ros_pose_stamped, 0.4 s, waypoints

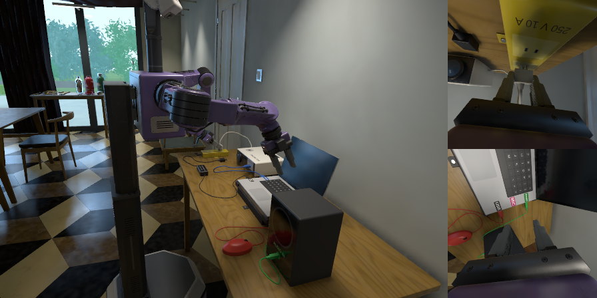R 412 -453 235, 38 -23 -90, 91 -8 40, 45. L 498 339 70, 79 -8 -60, 13 99 4, 35. Base. Camera -166 -1139 585, 41 86 -31, 91 -42 3
right_pose: {position: {x: 0.4123, y: -0.4534, z: 0.2349}, orientation: {x: 0.732, y: 0.643, z: 0.069, w: 0.215}}
right_gripper: {position: 0.0450}
left_pose: {position: {x: 0.4982, y: 0.3388, z: 0.0698}, orientation: {x: 0.068, y: 0.893, z: -0.013, w: 0.445}}
left_gripper: {position: 0.0350}
base: {forward: 0.0000, left: 0.0000, turn_left: 0.000}

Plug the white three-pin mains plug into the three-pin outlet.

right_pose: {position: {x: 0.4131, y: -0.4529, z: 0.2349}, orientation: {x: 0.732, y: 0.643, z: 0.068, w: 0.215}}
left_pose: {position: {x: 0.4982, y: 0.3385, z: 0.0553}, orientation: {x: 0.069, y: 0.895, z: -0.014, w: 0.441}}
left_gripper: {position: 0.0249}
